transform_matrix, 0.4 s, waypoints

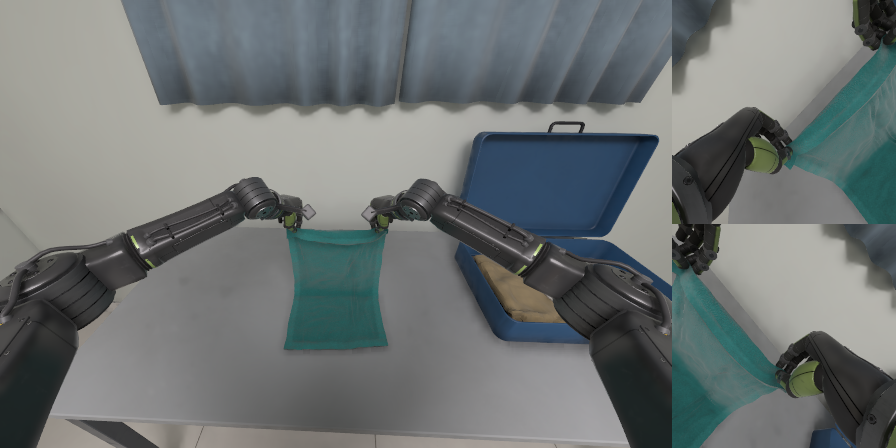R 663 -117 1035, 22 2 -98, 93 31 21, 0, tips 17 45 122, 21 60 126, 4 58 125, -13 54 121, -27 55 109. L 662 116 1037, 21 1 -98, -94 27 -20, 0, tips 16 -44 122, 21 -60 126, 3 -57 125, -13 -51 122, -28 -53 109. Base. Head 0 35. Camera 114 0 1440, 82 0 -58, 0 -100 0
right matrix: -0.308 0.926 0.219 0.663 0.950 0.312 0.016 -0.117 -0.053 0.213 -0.976 1.035; gripper: 0.000; thumb: 0.017 0.045 0.122; index: 0.021 0.060 0.126; middle: 0.004 0.058 0.125; ring: -0.013 0.054 0.121; little: -0.027 0.055 0.109
left matrix: -0.265 -0.941 0.211 0.662 -0.961 0.275 0.015 0.116 -0.072 -0.199 -0.977 1.037; gripper: 0.000; thumb: 0.016 -0.044 0.122; index: 0.021 -0.060 0.126; middle: 0.003 -0.057 0.125; ring: -0.013 -0.051 0.122; little: -0.028 -0.053 0.109
base: 0.000 0.000 0.000
head: 0.000 0.612

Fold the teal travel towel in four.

right matrix: -0.311 0.933 0.179 0.704 0.950 0.312 0.024 -0.115 -0.034 0.178 -0.983 0.983; thumb: 0.018 0.063 0.112; index: 0.020 0.045 0.119; middle: 0.004 0.052 0.122
left matrix: -0.269 -0.948 0.173 0.702 -0.962 0.274 0.006 0.117 -0.053 -0.164 -0.985 0.984; thumb: 0.018 -0.064 0.112; index: 0.020 -0.043 0.120; middle: 0.004 -0.049 0.121; little: -0.027 -0.053 0.109
